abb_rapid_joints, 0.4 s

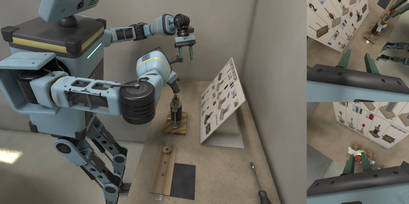R joints 100 18 -89 109 -117 76 59, 458 34 221, 37 26 -89, 57 -82 0, 21. L joints 85 55 -57 91 -80 84 -44, 528 277 271, 12 -50 -86, -97 -22 0, 43. Torso joints 487. Base. Camera 455 -745 695, -11 81 -57, 99 8 -9
T_ROB_R: MoveAbsJ [100.1,18.0,-88.9,108.7,-117.1,76.3,58.6], vmax, fine, tool0;
T_ROB_R: g_MoveTo 20.7;
T_ROB_L: MoveAbsJ [84.5,54.8,-57.2,90.9,-80.2,83.8,-44.0], vmax, fine, tool0;
T_ROB_L: g_MoveTo 42.7;
Set_torso [487.3];
Set_base [0.0,0.0,0.0];

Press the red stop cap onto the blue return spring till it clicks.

T_ROB_R: MoveAbsJ [99.2,18.2,-89.5,108.7,-118.2,75.7,58.7], vmax, fine, tool0;
T_ROB_R: g_MoveTo 0.3;
Set_base [0.0,0.2,0.0];
